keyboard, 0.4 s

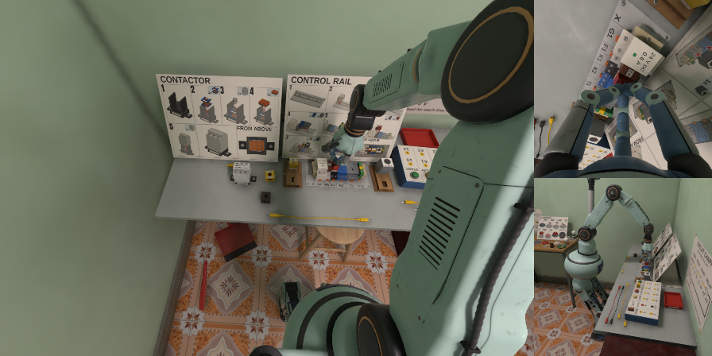R 251 588 419, 0 100 0, 4 0 100, 0, tips 0 -6 147, 6 4 147, -7 4 147. Base. Camera 673, 0 86 51, 100 0 0

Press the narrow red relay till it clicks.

> a7 r18 w1 q5 z6 thumb 0 -10 2 index 11 6 3 middle -8 5 2
